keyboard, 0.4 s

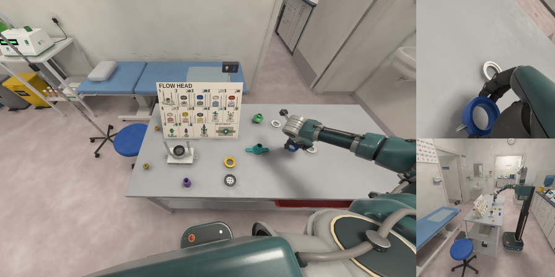R 428 603 372, 0 100 0, 98 0 19, 49, tips 15 13 124, 24 77 126, 6 78 125, -10 41 57, -21 40 52. Base. Head -10 55. Camera 1509, 0 82 57, 100 0 0

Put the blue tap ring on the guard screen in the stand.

> a48 r67 s3 q10 x15 ring -1 2 -1 little 0 1 -1
